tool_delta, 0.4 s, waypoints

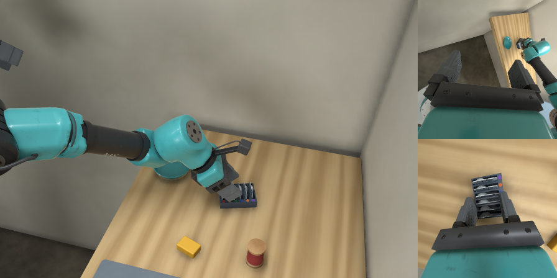R 74 710 692, 62 78 4, 7 0 -100, 48. L -461 508 901, 78 58 23, 57 -51 -65, 94. Camera 753, 2 64 77, 100 -3 0

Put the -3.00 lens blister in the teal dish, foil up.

R516500481500500500497
